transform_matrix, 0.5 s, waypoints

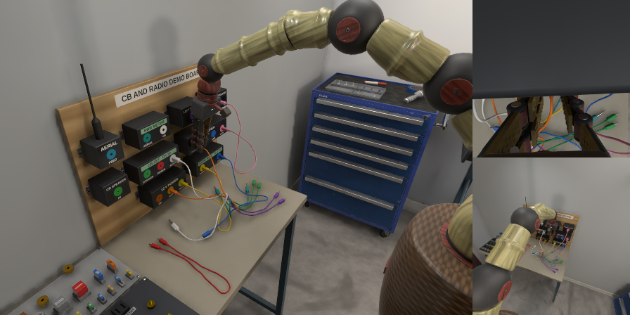R 858 88 228, 22 2 -98, 10 -99 0, 23. Camera 158 736 743, 55 -66 -52, -77 -64 1
matrix: 0.971 0.102 0.215 0.858 0.101 -0.995 0.019 0.088 0.216 0.004 -0.976 0.228; gripper: 0.023

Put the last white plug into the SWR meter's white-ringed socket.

matrix: 0.974 0.077 0.213 0.809 0.080 -0.997 -0.006 0.198 0.212 0.023 -0.977 0.309
